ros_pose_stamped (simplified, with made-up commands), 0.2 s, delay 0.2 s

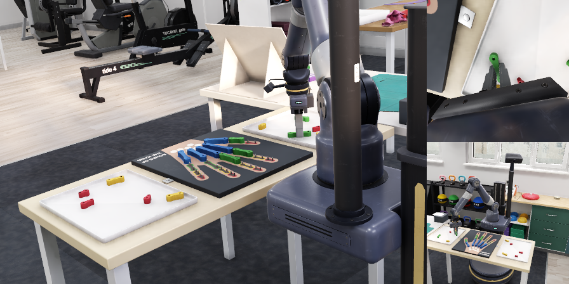R 440 -241 818, 0 0 -100, 72 -69 0, 10. Base. Camera -728 968 1375, 75 -57 -32, -63 -77 -10
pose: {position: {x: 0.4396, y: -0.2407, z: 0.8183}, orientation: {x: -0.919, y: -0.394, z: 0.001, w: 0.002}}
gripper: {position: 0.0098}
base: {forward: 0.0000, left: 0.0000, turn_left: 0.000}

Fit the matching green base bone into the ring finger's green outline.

pose: {position: {x: 0.4402, y: -0.2252, z: 0.8541}, orientation: {x: -0.928, y: -0.374, z: 0.001, w: 0.001}}
gripper: {position: 0.0000}
base: {forward: 0.0002, left: -0.0002, turn_left: 0.000}
